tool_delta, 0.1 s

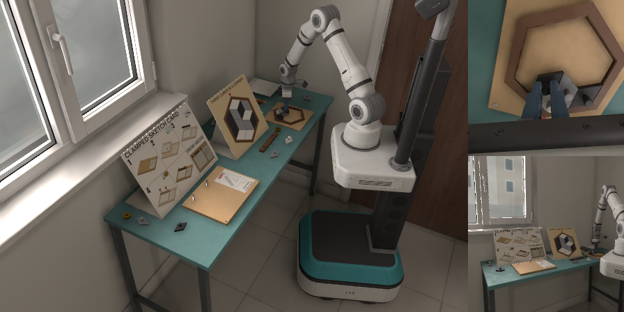R 256 1194 1873, 1 100 0, -10 0 -100, 10. Base. Camera 1231, -1 63 78, 100 1 0

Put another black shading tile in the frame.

R499500504500500500490
